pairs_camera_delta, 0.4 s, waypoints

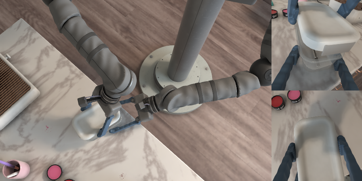R -153 107 944, -42 56 71, -56 -78 28, 100. L -95 110 1020, -90 32 29, -22 -92 33, 82. Camera 1818, 1 -34 -94

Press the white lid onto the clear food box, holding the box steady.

R: position x=+10 y=+6 z=-2 rotation rx=+0.0 ry=+0.5 rz=-0.2 grip=-9 | L: position x=+0 y=+0 z=+0 rotation rx=+0.0 ry=+0.0 rz=-0.1 grip=-7
